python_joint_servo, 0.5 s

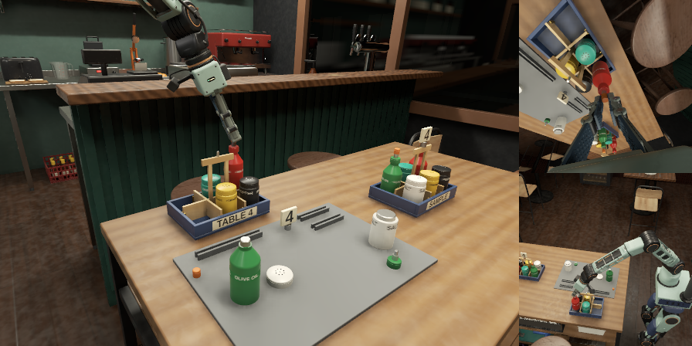R joints -39 37 -17 90 -11 38 52, 620 212 203, 38 -12 -91, 31 95 0, 14. Torso joints 436. Base. Camera 181 -465 416, 57 73 -37, 79 -61 2
arm.servo_j([-0.683, 0.638, -0.298, 1.572, -0.186, 0.661, 0.915])
arm.gripper.move(0.014)
torso.move(0.436)
base.move(0.000, 0.000, 0.000)

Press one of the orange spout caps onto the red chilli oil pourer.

arm.servo_j([-0.687, 0.689, -0.302, 1.601, -0.187, 0.581, 0.937])
arm.gripper.move(0.000)
